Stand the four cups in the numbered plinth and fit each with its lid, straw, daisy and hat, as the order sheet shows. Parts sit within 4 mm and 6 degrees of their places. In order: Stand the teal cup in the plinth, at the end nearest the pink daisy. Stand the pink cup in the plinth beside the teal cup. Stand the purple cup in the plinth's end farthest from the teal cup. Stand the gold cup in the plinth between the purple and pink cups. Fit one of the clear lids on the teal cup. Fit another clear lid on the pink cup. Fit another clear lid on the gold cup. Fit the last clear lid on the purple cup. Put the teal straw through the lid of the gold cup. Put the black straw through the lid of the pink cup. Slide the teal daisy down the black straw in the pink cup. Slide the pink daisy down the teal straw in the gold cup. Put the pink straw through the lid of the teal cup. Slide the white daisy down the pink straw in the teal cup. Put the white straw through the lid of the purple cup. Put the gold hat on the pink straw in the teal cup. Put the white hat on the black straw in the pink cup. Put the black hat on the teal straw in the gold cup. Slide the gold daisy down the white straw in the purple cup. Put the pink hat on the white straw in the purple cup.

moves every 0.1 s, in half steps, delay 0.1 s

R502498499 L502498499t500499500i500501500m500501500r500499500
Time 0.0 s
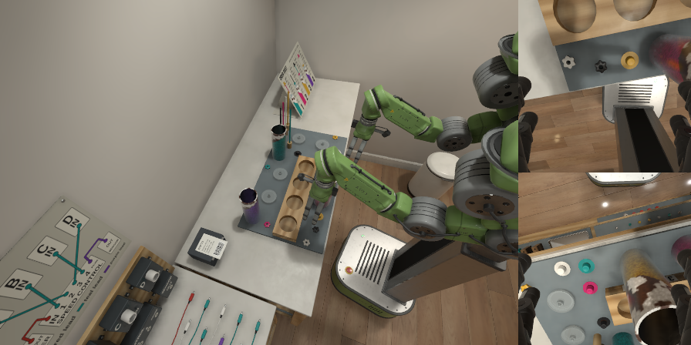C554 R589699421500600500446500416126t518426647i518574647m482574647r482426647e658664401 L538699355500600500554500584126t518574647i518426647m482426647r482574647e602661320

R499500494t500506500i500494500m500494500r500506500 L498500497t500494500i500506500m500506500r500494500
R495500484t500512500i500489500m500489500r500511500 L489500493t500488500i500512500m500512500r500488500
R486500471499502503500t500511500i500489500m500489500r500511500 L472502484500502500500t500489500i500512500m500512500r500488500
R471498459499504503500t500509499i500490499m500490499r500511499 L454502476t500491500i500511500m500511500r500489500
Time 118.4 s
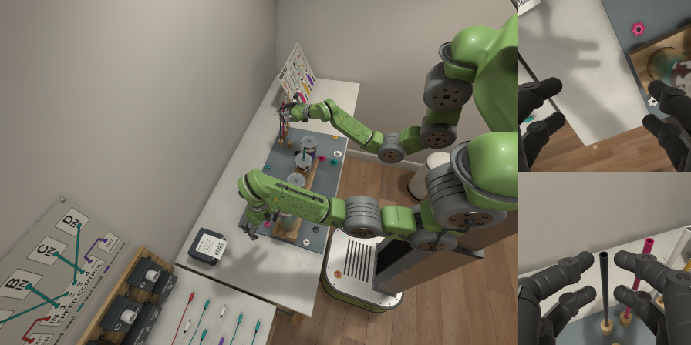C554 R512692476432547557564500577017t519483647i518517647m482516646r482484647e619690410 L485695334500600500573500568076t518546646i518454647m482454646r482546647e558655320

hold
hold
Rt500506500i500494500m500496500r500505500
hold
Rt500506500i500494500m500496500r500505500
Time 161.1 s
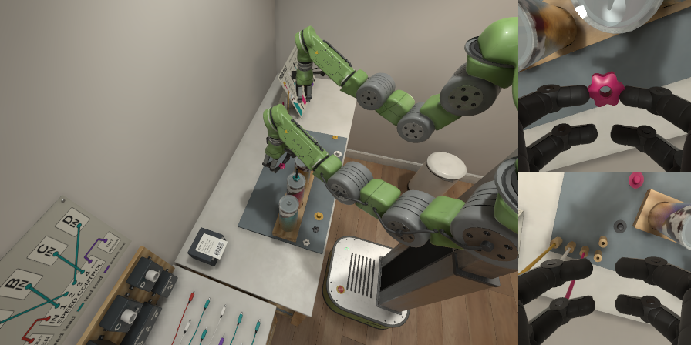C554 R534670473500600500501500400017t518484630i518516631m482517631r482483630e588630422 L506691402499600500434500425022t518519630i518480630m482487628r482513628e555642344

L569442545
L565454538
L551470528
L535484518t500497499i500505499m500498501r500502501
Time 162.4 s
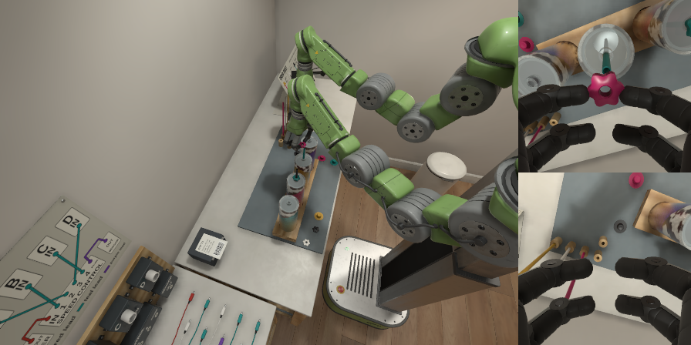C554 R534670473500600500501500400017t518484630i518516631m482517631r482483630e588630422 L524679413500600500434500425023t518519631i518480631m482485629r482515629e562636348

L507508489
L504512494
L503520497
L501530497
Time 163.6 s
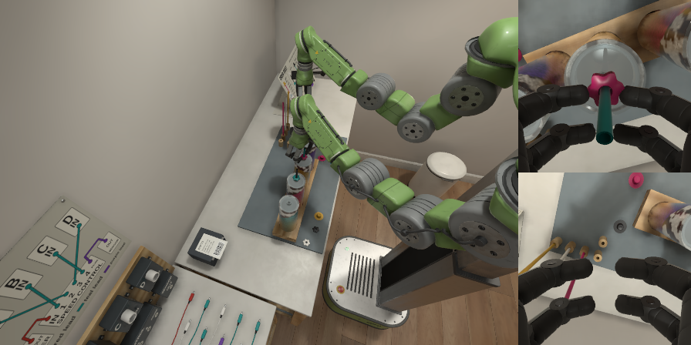C554 R534670473500600500501500400017t518484630i518516631m482517631r482483630e588630422 L526695411500600500433500425023t518519631i518480631m482485629r482515629e564646345

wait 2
Lt500499499i500503499
Lt500499500i500501500
L501500497t500501500i500499500m500499500r500501500
Lt500502500i500498500m500498500r500502500
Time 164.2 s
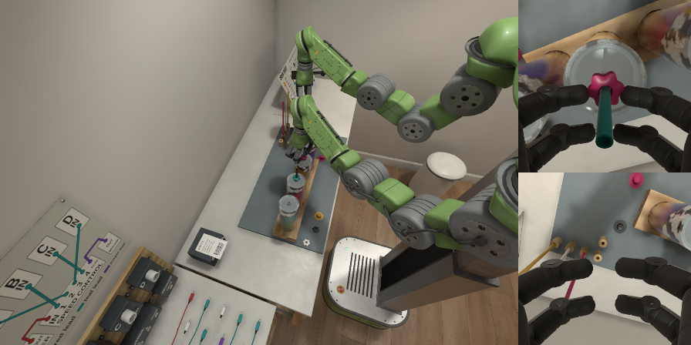C554 R534670473500600500501500400017t518484630i518516631m482517631r482483630e588630422 L526696411500600500433500425024t518520631i518480631m482485629r482515629e565646345

Lt500503500i500498500m500497500r500503500
Lt500503500i500497500m500496500r500504500e498508501
Lt500505500i500495500m500493501r500507501
Lt500503499i500497499m500493501r500507501
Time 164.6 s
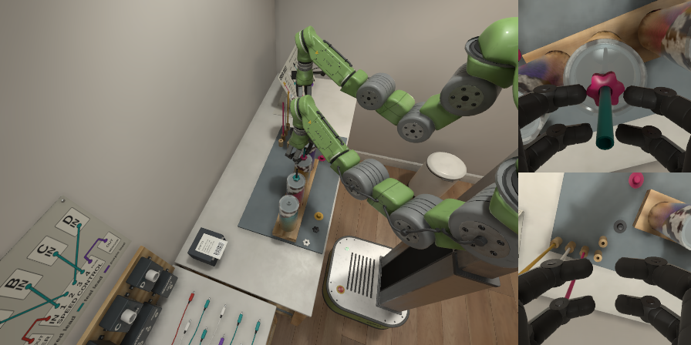C554 R534670473500600500501500400017t518484630i518516631m482517631r482483630e588630422 L526696411500600500433500425030t518523631i518477631m482481629r482519629e565647345

hold
hold
hold
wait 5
R501498496502498499500
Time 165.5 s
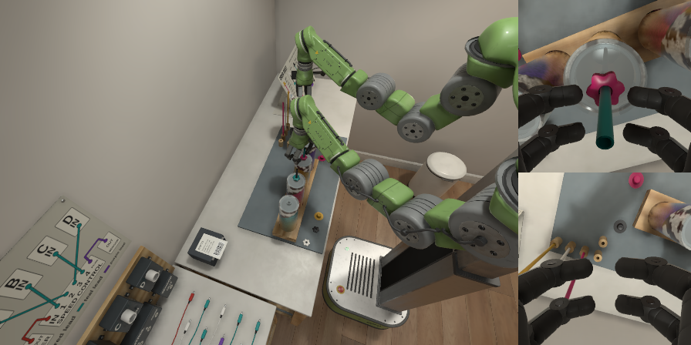C554 R534670473500600500501500400017t518484630i518516631m482517631r482483630e588630422 L526696411500600500433500425034t518525630i518475630m482475630r482524630e565647345

R501498496504492501500 L503496495
R499498498511484501500 L503490495
R497500499518472503500 L501480497
R490504501523462501500 L501464497
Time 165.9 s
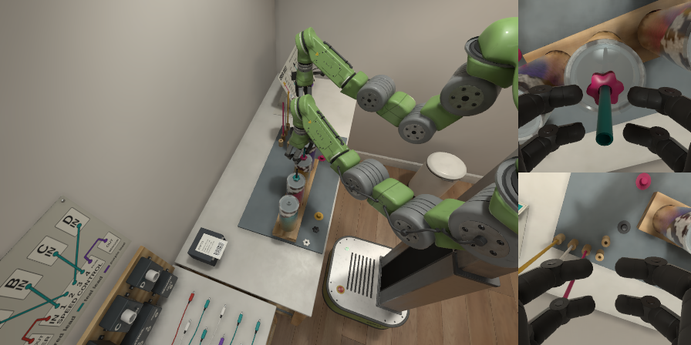C554 R533670473500600505509505401017t518484630i518516631m482517631r482483630e589631421 L526695411500600500434500425034t518525630i518475630m482475630r482525630e565647345

R485508505529454499500 L503444495
R480510509534448495500 L501432496e496466508
R478512509535448493500 L501434497e495464510
R476512510537448490500 L499444490500498500500
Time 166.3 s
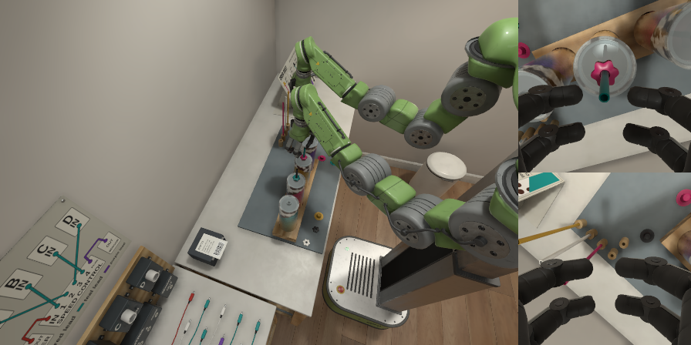C554 R530672476496597526542525413017t518484630i518516631m482517631r482483630e589637416 L526683411500600500433500425034t518525630i518475630m482475630r482525630e564642346

R476512510538450488500 L492454475500494500500
R478512509539452483500 L484464450500488500500
R480510509538454481500 L474464426500482500500
R480512509539454479500 L466468408499476498500
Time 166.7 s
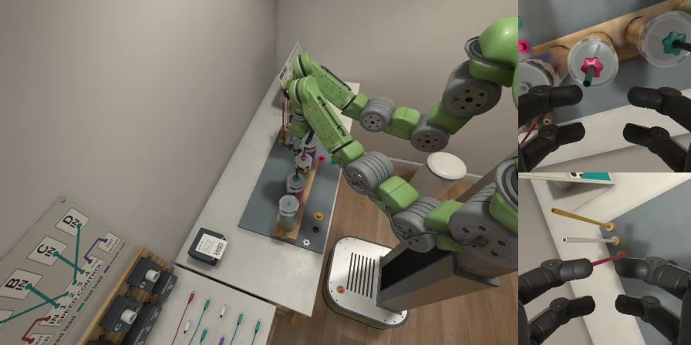C554 R524675479493587548572538442017t518484630i518516631m482517631r482483630e590644410 L523674404499600501438500421034t518525630i518475630m482475630r482525630e564637343

R478512509539456477500 L461478399497472499500
R476512510540458473500 L458492396497470499500
R476514512541460470500 L454504395497468499500
R476514512540462468500 L452514396497468499500
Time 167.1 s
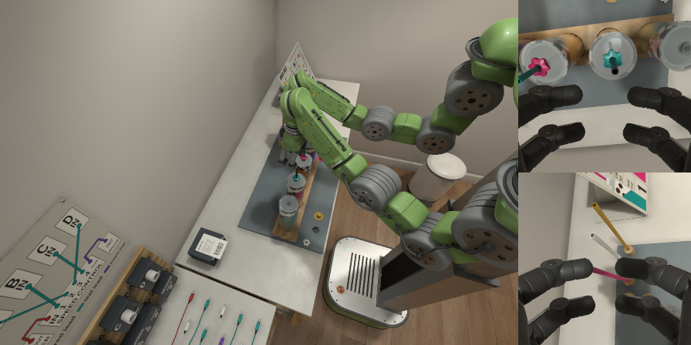C554 R519677482489573567592533479017t518484630i518516631m482517631r482483630e592650405 L515671384500600501455501411034t518525630i518475630m482475630r482525630e563635331

R479516513540464466500 L454520397498468501500
R480512511538468469500 L456522396498468501500
R485510507535474472500 L458520396500470500500
R492506502528482476500e500514494 L462516395500472500500e499502452
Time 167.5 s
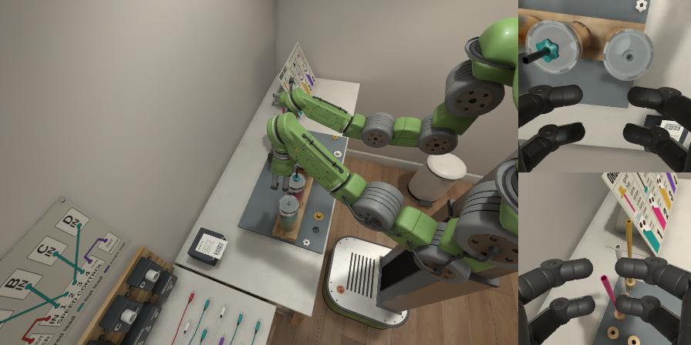C554 R514680486486556582599512509017t518484630i518516631m482517631r482483630e592655402 L505675363500600501477501403034t518525630i518475630m482475630r482525630e563637319

R498502501518490484500e501504496 L463514392498474501500e498504454
R500498500510494493500 L463512392498474501500
L464510394498474501500
L466506395498476501500
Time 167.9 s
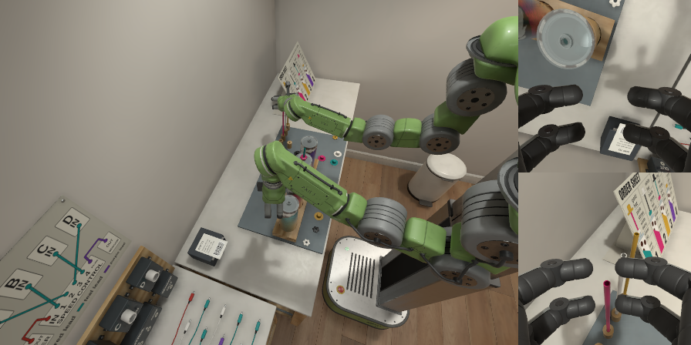C554 R513680486485547587599500517017t518484630i518516631m482517631r482483630e593656400 L496678341500600501496501400034t518525630i518475630m482475630r482525630e563639309

R502500499500500500500 L468506393498476501500
L471504392500476500500
R504498499 L473502391500478500500
L475502390498478501500
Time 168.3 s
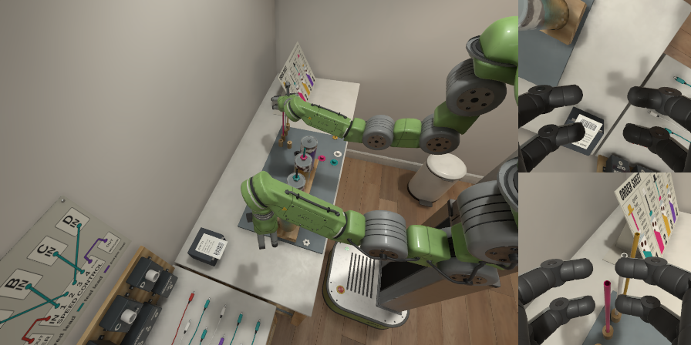C554 R513680486485547587599500517017t518484630i518516631m482517631r482483630e593657400 L489679318500600501513501401034t518525630i518475630m482475630r482525630e562640301

L479500389498476501500e483506468
L484500390498476501500e485506465
L486498391498476501500e485502465
L488496399498478501500e485498467
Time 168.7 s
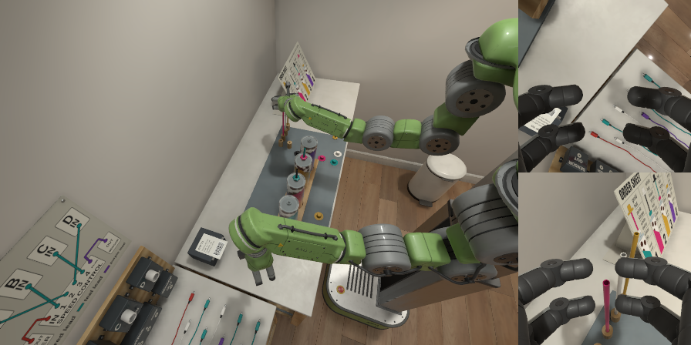C554 R513680486485547587599500517017t518484630i518516631m482517631r482483630e593657400 L485679295500600501530501405034t518525630i518475630m482475630r482525630e559641293

R502498499e496492501 L493496412498482501500e486500471
L498498434498486501500e489500478
L500496456498490501500e491498486
L503498476e496500493
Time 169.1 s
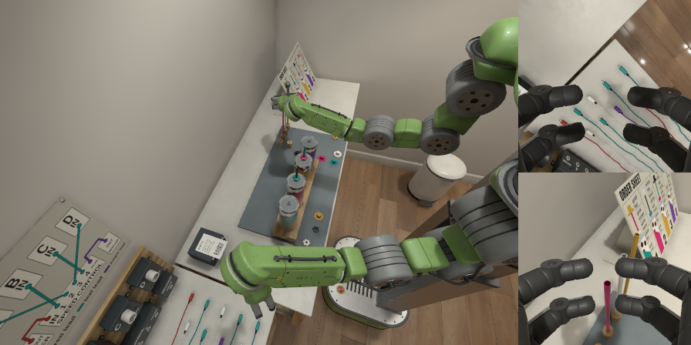C554 R513680486485547587599500517017t518484630i518516631m482517631r482483630e593656400 L483679278500600501542501409034t518525630i518475630m482475630r482525630e557640287

Le497500499
hold
hold
hold
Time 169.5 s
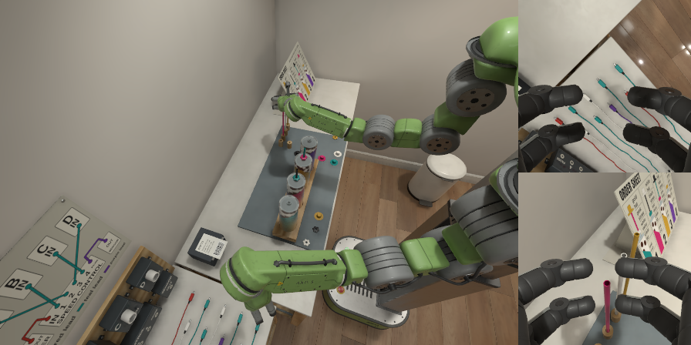C554 R513680486485547587599500517017t518484630i518516631m482517631r482483630e593656400 L483679276500600500543500410034t518525630i518475630m482475630r482525630e556640286

hold
R503500501 L503498501
R503500503 L503498503
hold
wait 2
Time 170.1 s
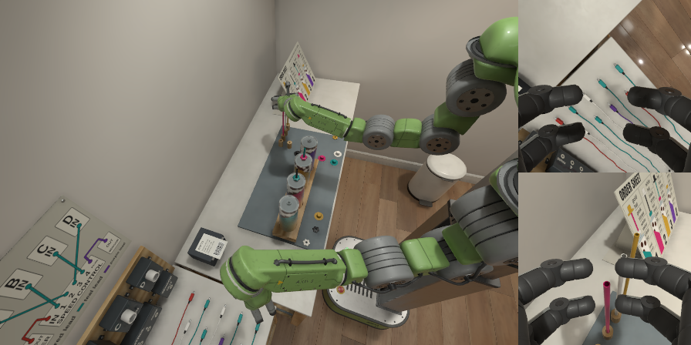C554 R513680487485547587599500517017t518484630i518516631m482517631r482483630e593656401 L483679277500600500542500409034t518525630i518475630m482475630r482525630e556640286

R504504507
R505514515
R503530516
R503544510
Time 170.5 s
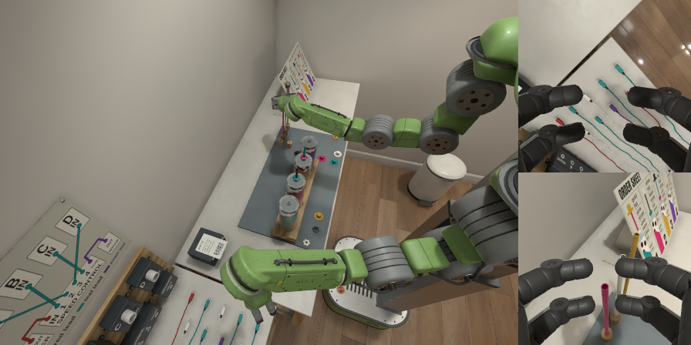C554 R513683489485547587599500517017t518484630i518516631m482517631r482483630e593657401 L483679277500600500542500409034t518525630i518475630m482475630r482525630e556640286

R503548503
R503544501
R502530499
R502518499
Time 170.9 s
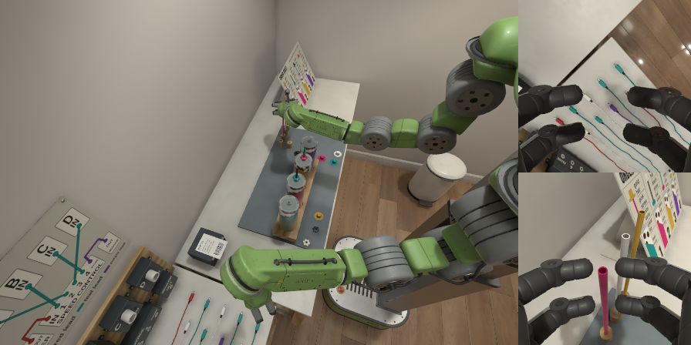C554 R513692490485547587599500517017t518484630i518516631m482517631r482483630e592659402 L483679277500600500542500409034t518525630i518475630m482475630r482525630e556640286

hold
hold
hold
R503500497
R503500495
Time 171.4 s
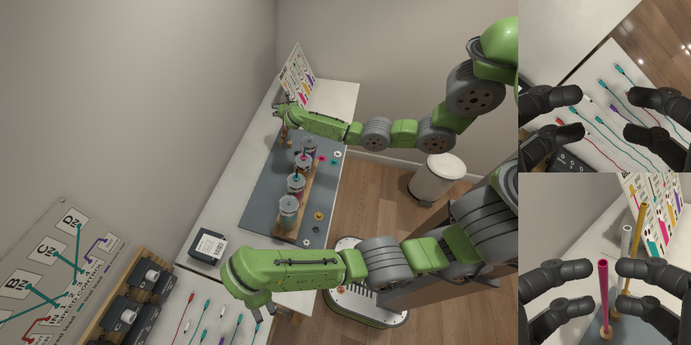C554 R513694489485547587599500517017t518484630i518516631m482517631r482483630e592660402 L483679277500600500542500409034t518525630i518475630m482475630r482525630e556640286

hold
hold
hold
Rt500505500i500495500m500495500r500505500
hold
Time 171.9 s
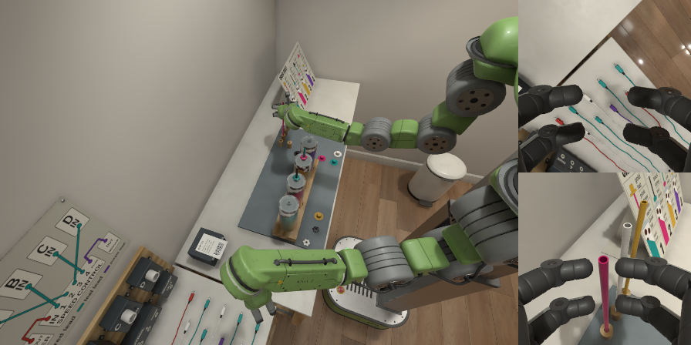C554 R513694489485547587599500517017t518484630i518516631m482516631r482483630e592660402 L483679277500600500542500409034t518525630i518475630m482475630r482525630e556640286

Rt500505500i500495500m500495500
Rt500503500i500495500m500495500r500505500
Rt500503500i500495500m500495500r500505500
Rt500498500i500499500m500495500
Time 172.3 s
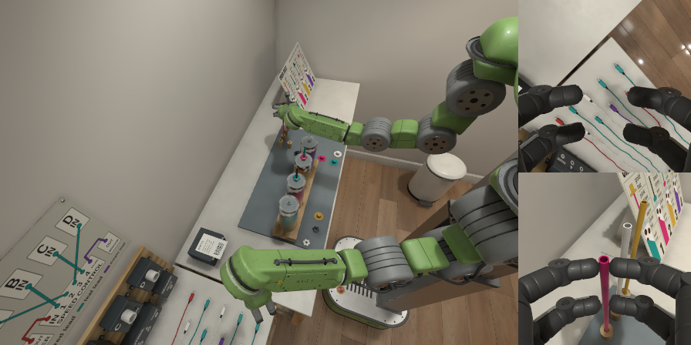C554 R513694489485547587599500517006t518489631i518511631m482510631r482489630e592660402 L483679277500600500542500409034t518525630i518475630m482475630r482525630e556640286

Ri500501499m500495499r500505500
Rt500501499i500498499m500499499r500501500
Rt500504498i500494497m500497497r500503498
Rt500506497i500491496m500494496r500505496
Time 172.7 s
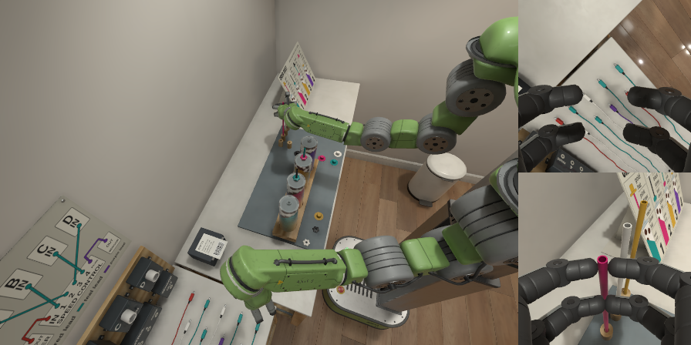C554 R513694489485547587599500517006t518488631i518510631m482507631r482493631e592660402 L483679277500600500542500409034t518525630i518475630m482475630r482525630e556640286

Rr500506496
Rt500505498m500494497
hold
hold
